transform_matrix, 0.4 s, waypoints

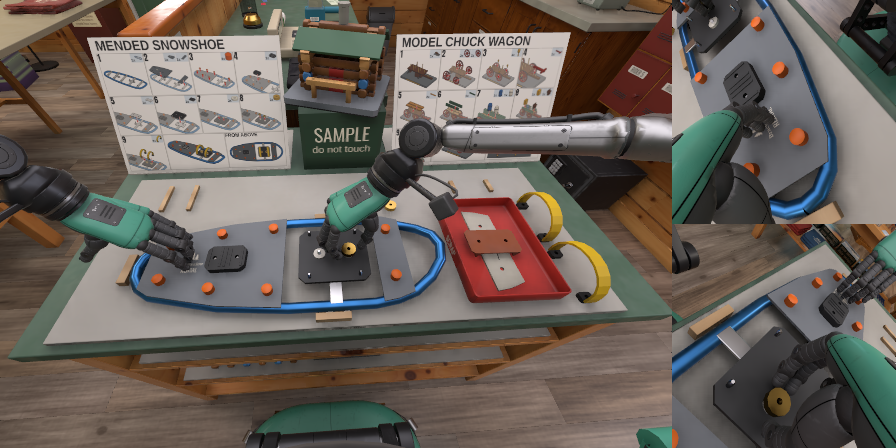R 410 -50 877, -1 -1 -100, -23 97 -1, 32, tips 15 23 124, 24 70 125, 6 70 125, -10 40 66, -22 39 60. L 397 320 877, 1 24 -97, 0 97 24, 96, tips 15 29 114, 21 -122 114, 4 -122 115, -13 -123 111, -29 -119 90. Base. Head -3 43. Camera 139 -6 1279, 63 -4 -78, -6 -100 1
right matrix: -0.972 -0.233 -0.006 0.410 -0.233 0.972 -0.012 -0.050 0.009 -0.010 -1.000 0.877; gripper: 0.032; thumb: 0.015 0.023 0.124; index: 0.024 0.070 0.125; middle: 0.006 0.070 0.125; ring: -0.010 0.040 0.066; little: -0.022 0.039 0.060
left matrix: -1.000 -0.003 0.007 0.397 -0.002 0.971 0.238 0.320 -0.008 0.238 -0.971 0.877; gripper: 0.096; thumb: 0.015 0.029 0.114; index: 0.021 -0.122 0.114; middle: 0.004 -0.122 0.115; ring: -0.013 -0.123 0.111; little: -0.029 -0.119 0.090
base: 0.000 0.000 0.000
head: -0.061 0.751

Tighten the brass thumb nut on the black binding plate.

right matrix: -0.429 -0.903 -0.002 0.411 -0.903 0.429 -0.002 -0.047 0.002 0.001 -1.000 0.877; ring: -0.010 0.040 0.065; little: -0.021 0.039 0.060
left matrix: -1.000 -0.001 -0.004 0.396 -0.002 0.963 0.270 0.323 0.004 0.270 -0.963 0.870; index: 0.021 -0.123 0.113; middle: 0.004 -0.118 0.118; little: -0.028 -0.119 0.090
